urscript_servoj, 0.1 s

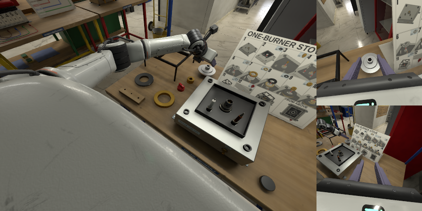R joints 120 101 -96 127 -79 56 0, 457 -334 1113, 73 40 -56, 48 -88 -1, 42. L joints 71 30 -73 63 -129 46 29, 771 202 901, 73 -14 -67, -18 -98 1, 61. Torso joints 341. Base. Camera 127 46 1300, 46 37 -81, 63 -78 0
servoj([2.0876, 1.7679, -1.6723, 2.2155, -1.3820, 0.9754, -0.0071]) # right
rq_move(171) # right
servoj([1.2471, 0.5160, -1.2674, 1.1034, -2.2514, 0.7962, 0.5147]) # left
rq_move(134) # left
set_torso([0.341])
set_base([0.000, 0.000, 0.0000])

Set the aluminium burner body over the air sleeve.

servoj([1.2330, 0.4781, -1.2711, 1.0315, -2.2473, 0.7562, 0.4884]) # left
